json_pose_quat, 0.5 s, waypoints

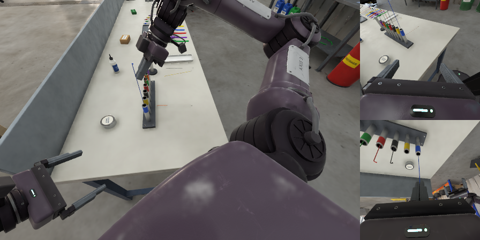R 486 -238 262, 19 58 -79, -95 32 0, 1. L 358 44 168, 12 -82 -56, -97 1 -23, 110. Camera 107 -53 550, 42 -42 -80, -71 -71 0
{"right": {"position": [0.486, -0.238, 0.262], "rotation": [0.264, -0.553, 0.767, 0.190], "gripper": 0.001}, "left": {"position": [0.358, 0.044, 0.168], "rotation": [0.256, 0.582, -0.664, 0.394], "gripper": 0.110}}

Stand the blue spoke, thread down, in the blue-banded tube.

{"right": {"position": [0.486, -0.238, 0.218], "gripper": 0.000}, "left": {"rotation": [0.256, 0.582, -0.664, 0.395]}}
